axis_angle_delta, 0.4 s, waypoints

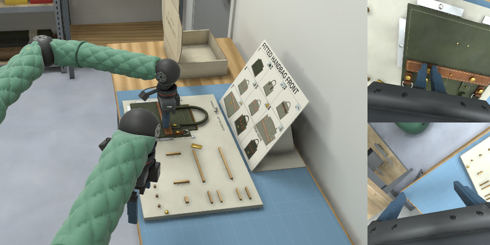R 638 75 247, 0 0 -100, 0 100 0, 110. L 574 678 38, 0 -1 -100, -37 93 0, 11. Base. Camera 865 -775 1101, -13 80 -58, 98 18 4

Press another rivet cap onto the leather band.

right position: 0.0 -0.1 0.0; rotation: 0.69 -0.73 -0.02 0.1
left position: 0.1 0.0 0.0; rotation: 0.28 -0.92 0.28 0.2; gripper: 2.7
base: 0.0 -0.1 0.0
